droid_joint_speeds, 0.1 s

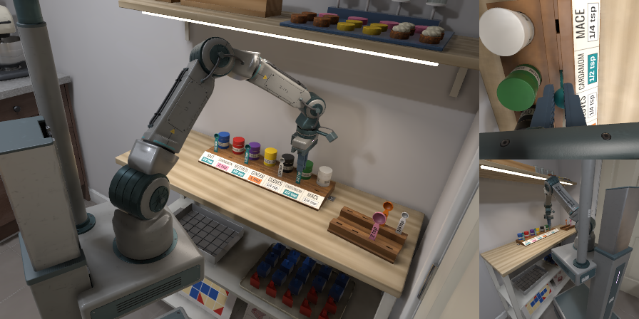R joints -28 41 -38 89 28 59 48, 622 23 940, 1 0 -100, -92 -40 -1, 11. Torso joints 495. Base. Camera -134 -684 1544, 50 71 -50, 84 -55 6

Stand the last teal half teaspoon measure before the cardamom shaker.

[0.00, 0.01, 0.00, -0.01, 0.00, 0.00, 0.00, 1.00, 0.000, 0.000, 0.000, 0.00]
